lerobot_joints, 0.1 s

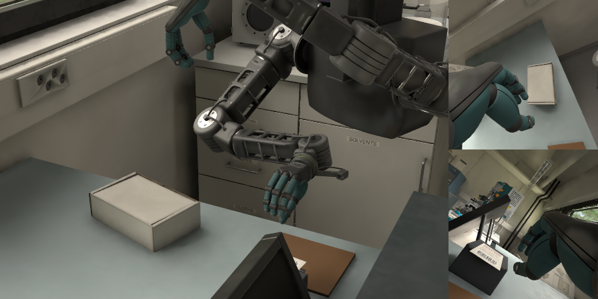R joints 53 7 -86 110 -28 -77 76, 470 188 133, 70 27 -66, 60 27 75, 21, tips 15 29 124, 21 65 125, 4 65 125, -13 65 122. L joints 116 6 -73 57 101 -102 7, 519 -29 437, -20 26 -94, -59 74 33, 31, tips 15 -23 124, 21 -70 125, 4 -70 125, -12 -71 122. Torso joints 270. Base. Camera 1294 1048 859, -55 -71 -43, -79 62 -1
{"right_j1.pos": 53.4, "right_j2.pos": 6.6, "right_j3.pos": -85.7, "right_j4.pos": 110.1, "right_j5.pos": -28.0, "right_j6.pos": -77.2, "right_j7.pos": 75.9, "right_grip.pos": 22, "right_thumb_x.pos": 15.1, "right_thumb_y.pos": 29.2, "right_thumb_z.pos": 123.9, "right_index_x.pos": 20.6, "right_index_y.pos": 64.8, "right_index_z.pos": 125.2, "right_middle_x.pos": 4.1, "right_middle_y.pos": 64.9, "right_middle_z.pos": 125.1, "right_ring_x.pos": -12.6, "right_ring_y.pos": 65.4, "right_ring_z.pos": 121.6, "left_j1.pos": 116.2, "left_j2.pos": 5.6, "left_j3.pos": -73.0, "left_j4.pos": 57.3, "left_j5.pos": 101.1, "left_j6.pos": -102.0, "left_j7.pos": 6.7, "left_grip.pos": 33, "left_thumb_x.pos": 15.3, "left_thumb_y.pos": -23.4, "left_thumb_z.pos": 124.4, "left_index_x.pos": 21.2, "left_index_y.pos": -69.5, "left_index_z.pos": 125.3, "left_middle_x.pos": 4.1, "left_middle_y.pos": -70.0, "left_middle_z.pos": 125.1, "left_ring_x.pos": -12.4, "left_ring_y.pos": -70.8, "left_ring_z.pos": 121.9, "t1.pos": 270.3, "forward.pos": 0.0, "left.pos": 0.0, "turn_left.pos": 0.0}

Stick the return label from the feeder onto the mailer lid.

{"right_j1.pos": 51.9, "right_j2.pos": -0.5, "right_j3.pos": -88.5, "right_j4.pos": 102.3, "right_j5.pos": -36.4, "right_j6.pos": -79.1, "right_j7.pos": 80.5, "right_grip.pos": 22, "right_thumb_x.pos": 14.9, "right_thumb_y.pos": 29.9, "right_thumb_z.pos": 124.1, "right_index_x.pos": 21.3, "right_index_y.pos": 64.7, "right_index_z.pos": 125.2, "right_middle_x.pos": 3.8, "right_middle_y.pos": 65.4, "right_middle_z.pos": 125.4, "right_ring_x.pos": -12.6, "right_ring_y.pos": 65.4, "right_ring_z.pos": 121.6, "left_j1.pos": 116.2, "left_j2.pos": 5.6, "left_j3.pos": -72.9, "left_j4.pos": 57.2, "left_j5.pos": 101.1, "left_j6.pos": -101.9, "left_j7.pos": 6.7, "left_grip.pos": 33, "left_thumb_x.pos": 14.8, "left_thumb_y.pos": -22.9, "left_thumb_z.pos": 124.6, "left_index_x.pos": 21.2, "left_index_y.pos": -69.7, "left_index_z.pos": 125.4, "left_middle_x.pos": 4.1, "left_middle_y.pos": -70.1, "left_middle_z.pos": 125.1, "left_ring_x.pos": -12.4, "left_ring_y.pos": -70.8, "left_ring_z.pos": 122.0, "t1.pos": 270.3, "forward.pos": 0.0, "left.pos": 0.0, "turn_left.pos": 0.0}
